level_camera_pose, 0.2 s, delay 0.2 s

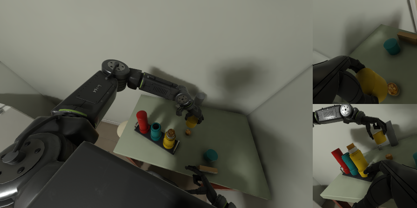R 137 576 25, -92 34 21, 22 0 98, 77, tips 13 -6 105, 20 84 105, 5 84 105, -8 34 55, -18 32 50. L 205 529 299, 0 100 1, -96 0 26, 52, tips 13 -8 105, 20 -73 105, 5 -73 105, -8 -34 48, -18 -35 43. Base. Head 23 52. Camera 678, 0 78 62, 100 0 0
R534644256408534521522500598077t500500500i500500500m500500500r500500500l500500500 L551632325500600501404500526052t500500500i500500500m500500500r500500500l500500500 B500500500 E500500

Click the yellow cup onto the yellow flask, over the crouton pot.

Rt500499500r500501499 L533612313499600500421500561038t501481498i499510500m500509499r499499499
